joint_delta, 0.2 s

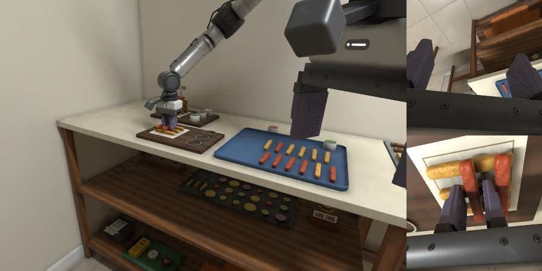R joints 24 52 -61 58 71 -48 -33, 392 -531 45, 0 0 -100, 58 -81 0, 24. L joints 29 36 -44 105 46 -100 44, 461 229 265, 0 0 -100, 0 -100 0, 94. Torso joints 670. Base. Camera 680 353 346, -42 -84 -35, -90 44 4

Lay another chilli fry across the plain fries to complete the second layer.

R499508500515497496510500 B500500500
